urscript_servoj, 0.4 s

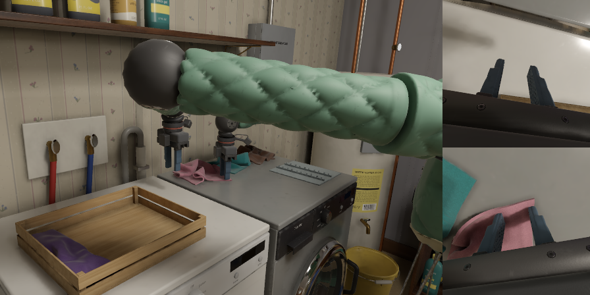R joints 89 22 -102 88 -91 78 4, 825 27 19, 0 0 -100, -89 46 0, 37. L joints 102 43 -111 93 97 -76 -44, 856 261 98, 1 0 -100, -100 1 -1, 36. Torso joints 654. Base. Camera 35 944 449, 64 -72 -26, -74 -67 4
servoj([1.5578, 0.3789, -1.7720, 1.5433, -1.5914, 1.3615, 0.0753]) # right
rq_move(170) # right
servoj([1.7763, 0.7577, -1.9398, 1.6172, 1.7014, -1.3258, -0.7624]) # left
rq_move(172) # left
set_torso([0.654])
set_base([0.000, 0.000, 0.0000])

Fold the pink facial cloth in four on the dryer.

servoj([1.5505, 0.3775, -1.7753, 1.5400, -1.5975, 1.3551, 0.0744]) # right
